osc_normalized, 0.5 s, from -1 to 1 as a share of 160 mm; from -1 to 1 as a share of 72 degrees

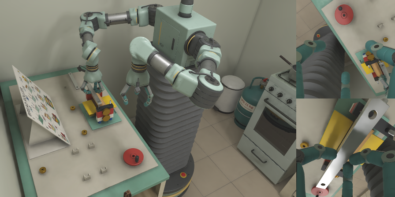R 464 -103 988, -3 -1 -100, -100 1 3, 18, tips 0 -24 133, 11 9 129, -8 9 130. L 400 231 1173, 0 0 -100, 100 -1 0, 78, tips 0 47 146, 40 -24 147, -41 -23 147. Base. Camera 827 930 1847, -44 -64 -63, -86 50 9

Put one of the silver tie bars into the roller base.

[-0.006, 0.006, -0.050, 0.037, 0.067, -0.005, 0.96, 0.000, 0.003, -0.011, 0.000, 0.000, 0.000, -0.007, -0.002, 0.003, 0.000, 0.000, 0.000, 0.000, 0.000, 0.000, -0.10, 0.000, 0.000, 0.000, 0.000, 0.000, 0.000, 0.000, 0.000, 0.000, 0.000, 0.000, 0.000]
